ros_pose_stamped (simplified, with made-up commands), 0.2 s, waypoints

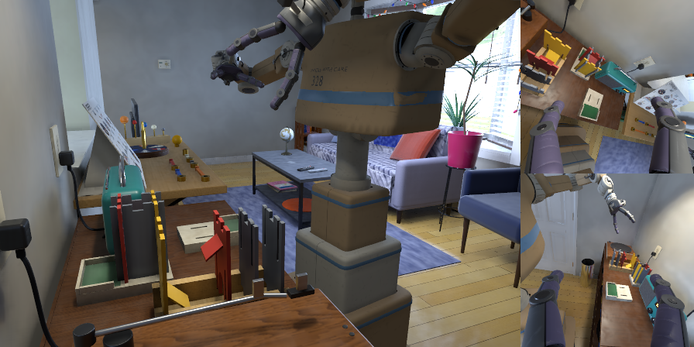R 315 -176 367, 22 95 -22, 97 -19 17, 126, tips 0 -74 146, 0 74 147. L 491 237 380, 55 -45 -70, 18 -76 62, 126, tips 0 75 146, 0 -74 147. Base. Camera 826 830 372, -49 -83 -25, -86 51 0
right_pose: {position: {x: 0.3148, y: -0.1759, z: 0.3667}, orientation: {x: -0.570, y: -0.536, z: -0.519, w: 0.343}}
right_gripper: {position: 0.1261}
right_thumb: {thumb_x: 0.0000, thumb_y: -0.0744, thumb_z: 0.1461}
right_index: {index_x: 0.0000, index_y: 0.0736, index_z: 0.1467}
left_pose: {position: {x: 0.4905, y: 0.2373, z: 0.3798}, orientation: {x: 0.906, y: 0.178, z: 0.247, w: 0.295}}
left_gripper: {position: 0.1261}
left_thumb: {thumb_x: 0.0000, thumb_y: 0.0746, thumb_z: 0.1460}
left_index: {index_x: 0.0000, index_y: -0.0741, index_z: 0.1465}
base: {forward: 0.0000, left: 0.0000, turn_left: 0.000}

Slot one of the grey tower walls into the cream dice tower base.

right_pose: {position: {x: 0.3149, y: -0.1761, z: 0.3666}, orientation: {x: -0.570, y: -0.536, z: -0.519, w: 0.343}}
left_pose: {position: {x: 0.5049, y: 0.2728, z: 0.4005}, orientation: {x: 0.917, y: 0.088, z: 0.320, w: 0.221}}
base: {forward: 0.0000, left: -0.0002, turn_left: 0.000}
